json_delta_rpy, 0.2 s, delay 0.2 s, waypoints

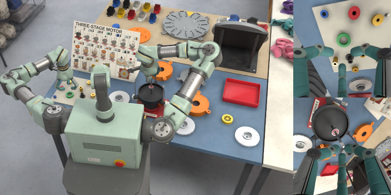R 463 -119 1061, 40 -6 -91, 90 -14 41, 12, tips 0 -14 147, 13 7 146, -12 7 147. L 490 353 882, 0 0 -100, 98 22 0, 39, tips 0 28 133, 24 -14 132, -24 -13 133. Base. Camera -742 -261 2211, 67 9 -74, 13 -99 0

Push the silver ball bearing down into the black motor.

{"right": {"position": {"x": 0.2, "y": -1.0, "z": 0.7}, "rotation": {"roll": 0.3, "pitch": 0.0, "yaw": -0.4}, "thumb": {"thumb_x": 0.0, "thumb_y": -0.1, "thumb_z": 0.0}, "index": {"index_x": -0.4, "index_y": 0.4, "index_z": 0.2}, "middle": {"middle_x": -0.2, "middle_y": 0.3, "middle_z": 0.1}}, "left": {"position": {"x": 0.7, "y": 11.0, "z": -5.7}, "rotation": {"roll": 0.2, "pitch": -0.1, "yaw": 3.2}, "grip": 0.27, "thumb": {"thumb_x": 0.0, "thumb_y": 0.5, "thumb_z": -1.0}, "index": {"index_x": -0.3, "index_y": 0.2, "index_z": -0.5}, "middle": {"middle_x": 0.3, "middle_y": 0.2, "middle_z": -0.5}}, "base": {"forward": 0.0, "left": -0.2, "turn_left": 0.0}}
